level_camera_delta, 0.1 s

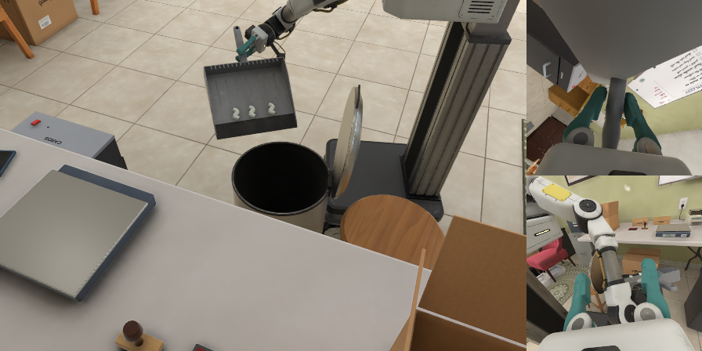R 58 459 1273, 7 7 -100, -99 -11 -8, 72. L -69 650 1109, -67 21 -71, 14 -91 -40, 21. Camera 1457, 0 73 68, 100 0 0

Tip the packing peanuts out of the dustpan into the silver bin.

R500500500500500500500 L509503473520497511479
